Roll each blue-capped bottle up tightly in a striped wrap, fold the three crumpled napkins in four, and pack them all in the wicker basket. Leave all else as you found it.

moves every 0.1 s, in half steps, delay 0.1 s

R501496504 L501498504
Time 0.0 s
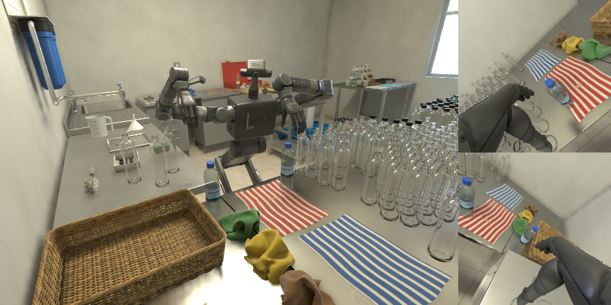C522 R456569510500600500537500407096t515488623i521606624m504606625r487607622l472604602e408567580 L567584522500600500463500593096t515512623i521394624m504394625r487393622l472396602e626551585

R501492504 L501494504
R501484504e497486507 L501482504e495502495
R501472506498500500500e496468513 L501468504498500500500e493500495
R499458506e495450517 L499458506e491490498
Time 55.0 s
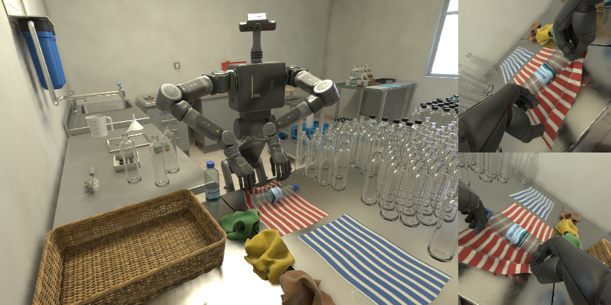C522 R516634480512599506552499415000t517551619i521557625m504556624r487553621l472555610e434541510 L550637505501600497475503597039t515480624i521426626m504426625r488425621l472423609e610545535

hold
hold
hold
L501510504
L501522504e506534507
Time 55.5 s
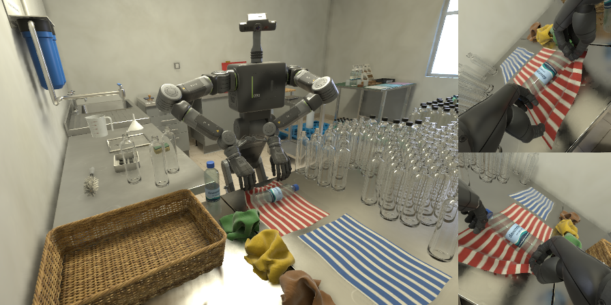C522 R516634480512599506552499415000t517551619i521557625m504556624r487553621l472555610e434541510 L550637505501600498475503597039t515480624i521426626m504426625r488425621l472423609e608543534

L501534506e511552512
L503538505e513558516
L502536508e507552515
L501530506e505542513
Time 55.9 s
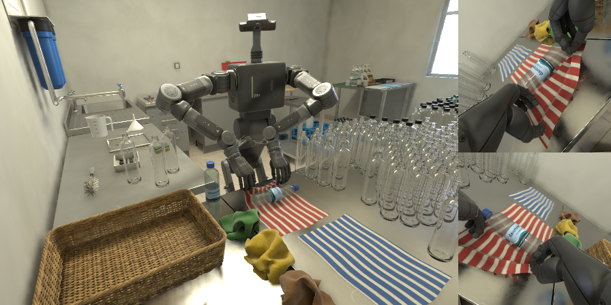C522 R516634480512599506552499415000t517551619i521557625m504556624r487553621l472555610e434541510 L550643505501600498475502597039t515480624i521426626m504426625r488425621l472423609e610552536

L501516504
hold
hold
hold
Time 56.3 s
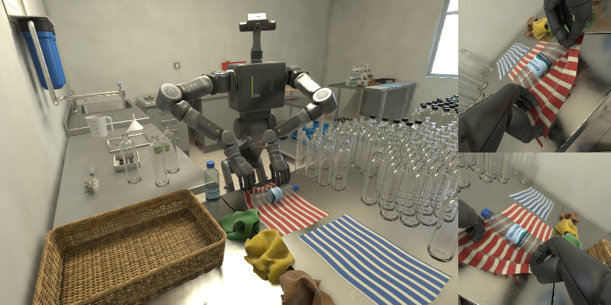C522 R516634480512599506552499415000t517551619i521557625m504556624r487553621l472555610e434541510 L550646506501600498475502597039t514480624i521426626m504426625r488425621l472423609e611557538

L502504500t501499500i500502500r500505500l500505500e501510504
L504504497t501493499i499505499m500502499r500507500l500506500e506516507
L504504497t502484497i499509498m500504499e508520509
L504504497t503474494i499512497m500507499e508520509
L503502495t503476493i500512497m500507499r500502500l500502500e508518509
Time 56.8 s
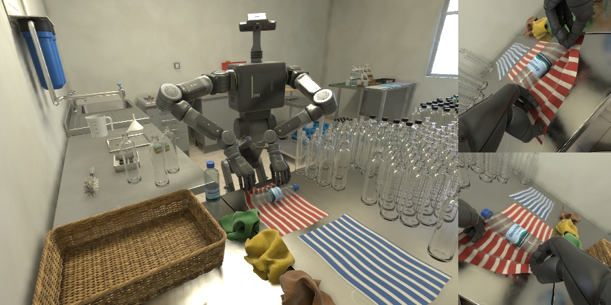C522 R516634480512599506552499415000t517551619i521557625m504556624r487553621l472555610e434541510 L550647505501600498475502597029t515474623i521432625m504428624r488431621l472429609e612559539

L503500495t502484495i500510498m500507499r500503500l500504500e508516509
L502500498t501491497i500508499m500507499r500505500l500506500e506516509
L504498497m500506499r500506500l500506500e506516509
L504500497t501492497i500509497m500505499r500505500l501505500e508516509
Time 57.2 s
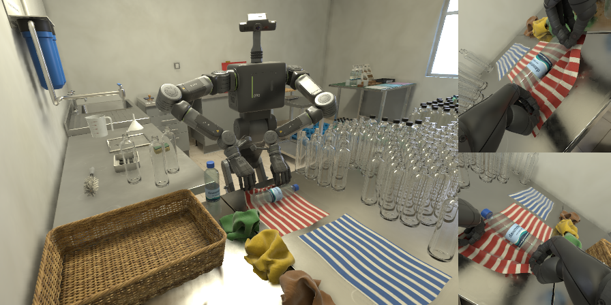C522 R516634480512599506552499415000t517551619i521557625m504556624r487553621l472555610e434541510 L551647504501600498475502597000t517453618i521442623m504437623r488435621l472433609e614562540

L503500495t501492497i500509497m500504500r500505500l501505500e506516509
Lt501492497i500509497m500503500e506516509
L501498496t501493498i499508498m500503500r500503500l500503500
L504500497t501492497i499510497m500503500r500503500l500503500
